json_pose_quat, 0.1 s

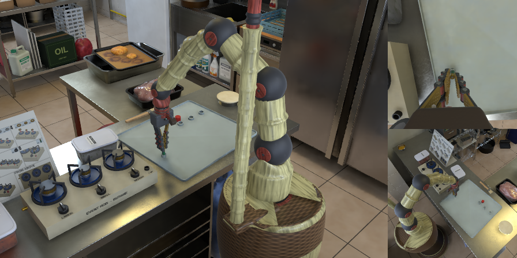R 545 151 945, 1 0 -100, 13 -99 0, 12. Camera -733 832 1960, 70 -46 -54, -55 -84 1
{"arm": {"position": [0.545, 0.151, 0.945], "rotation": [0.000, -0.998, -0.067, -0.004], "gripper": 0.012}}

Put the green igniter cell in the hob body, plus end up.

{"arm": {"gripper": 0.007}}
